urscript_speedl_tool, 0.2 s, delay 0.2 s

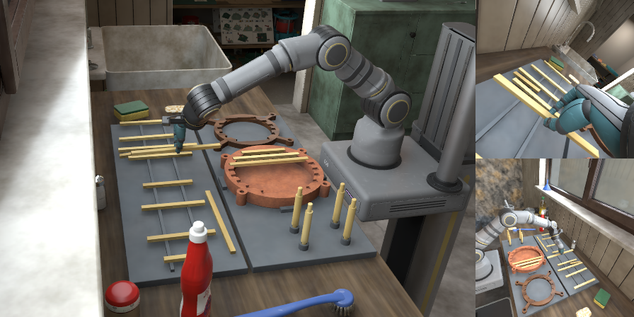R -110 691 1208, -16 99 0, -25 -4 97, 1, tips 12 29 104, 13 50 105, 5 37 56. Base. Camera 779, 3 51 86, 100 -6 0

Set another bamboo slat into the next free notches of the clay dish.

speedl(in_tool([-0.201, -0.063, -0.066, -0.17, 0.00, -0.01]), a=5)
rq_move(254)
set_thumb([0.000, 0.000, 0.000])
set_index([0.000, 0.000, 0.000])
set_middle([0.000, 0.000, 0.000])
set_base([0.000, 0.000, 0.00])
